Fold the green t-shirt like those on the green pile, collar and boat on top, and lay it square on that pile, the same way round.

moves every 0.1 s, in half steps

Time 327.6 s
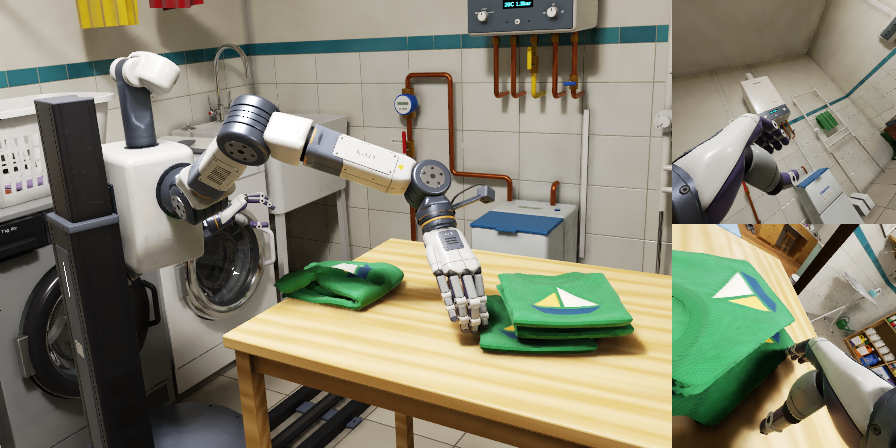C516 R546617522502600498526498403096t515488623i523606624m503607625r488606622l472605602e461542557 L440634751587541526461591488040t515481624i521425625m504426625r487425621l473423609e318663705

R485516495506490503500m501500500
R485516495506492503500i496500499
R483516496504492504500
R485516495504490504500i495499500
R482518495504490504500i494499500
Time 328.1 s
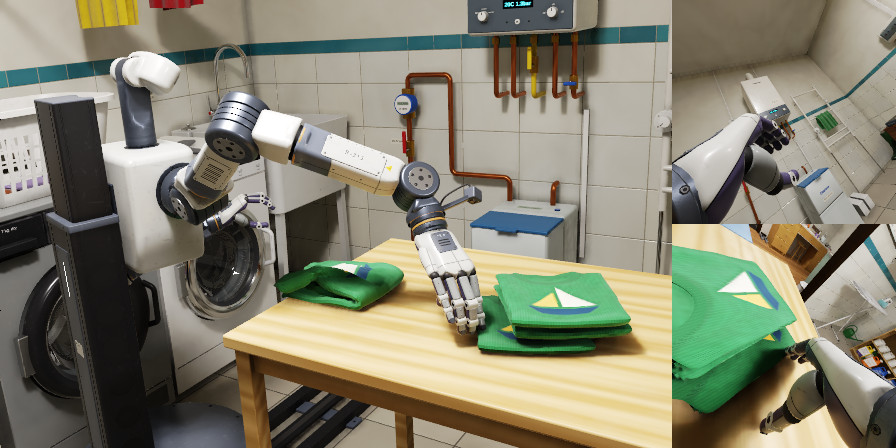C516 R544617522502600499535498407096t515488623i523608623m504606625r488606622l472605602e456540555 L440634751587541526461591488040t515481624i521425625m504426625r487425621l473423609e318663705

R482518495504490504500i495498500
R483516496504492504500i495497501
R483516496504492504500i495496501
R483516496504492504500i495495501
R483516496504490504500i495493502
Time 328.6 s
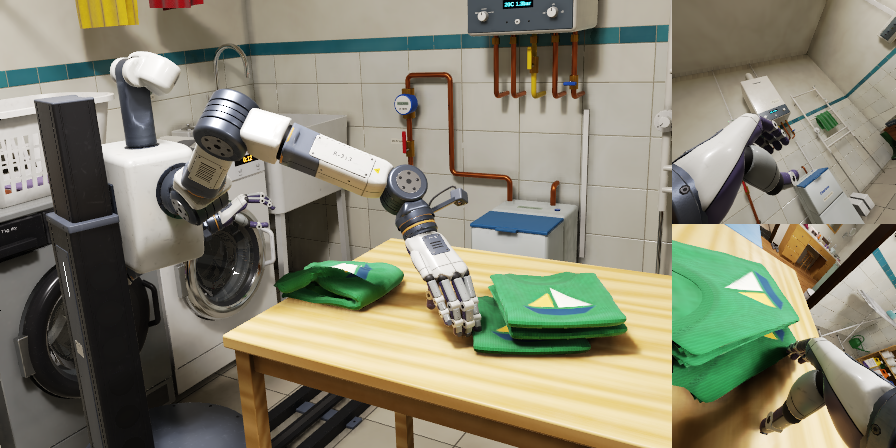C516 R540617521502600498544498410096t515488623i521611622m504606625r488606622l472605602e452539554 L440634751587541526461591488040t515481624i521425625m504426625r487425621l473423609e318663706

R483516496504490504500i496491503
R483516496507492505500i497489504
R483516496505492506500i497487504
R483518496504492504500i496485505
R482518498504490504500i497484505
